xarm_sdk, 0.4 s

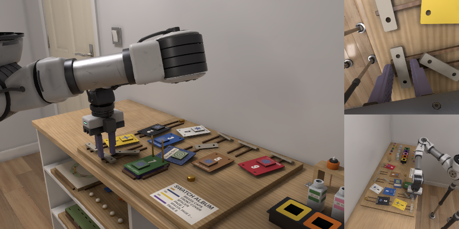R 518 120 44, 0 0 -100, 100 0 0, 28. Base. Camera 127 -674 448, 60 73 -32, 77 -64 -2
arm.set_servo_cartesian([518.1, 120.3, 43.9, -179.9, 0.1, 90.1])
arm.set_gripper_position(215)
base.move(0.0, 0.0, 0.0)

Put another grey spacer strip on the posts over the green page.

arm.set_servo_cartesian([518.0, 120.4, 40.2, -179.9, 0.1, 89.7])
arm.set_gripper_position(0)
base.move(0.0, -0.2, 0.0)
